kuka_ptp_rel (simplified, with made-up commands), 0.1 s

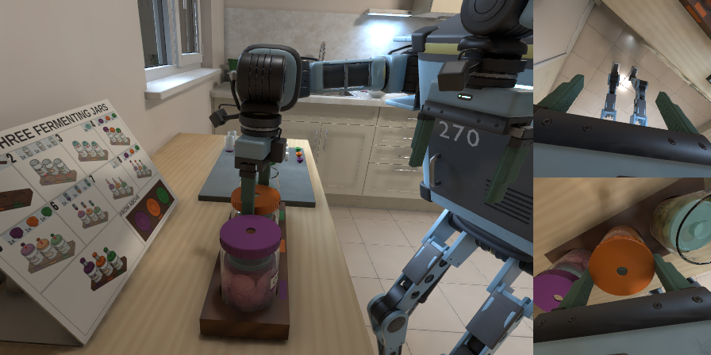R joints 106 20 -80 81 82 -96 98, 554 -86 143, 1 0 -100, -60 -80 -1, 86. L joints 132 35 -90 129 -71 89 -86, 335 107 244, 0 0 -100, 0 -100 0, 110. Torso joints 438. Base. Camera 725 355 396, -36 -84 -41, -93 37 5

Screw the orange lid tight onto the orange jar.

R: PTP_REL {A1 0.05, A2 0.03, A3 0.08, A4 0.12, A5 0.03, A6 -0.12, A7 0.08}
R: GRIP(103.2)
L: PTP_REL {A1 0.01, A2 0.04, A3 0.01, A4 0.11, A5 0.00, A6 -0.03, A7 0.07}
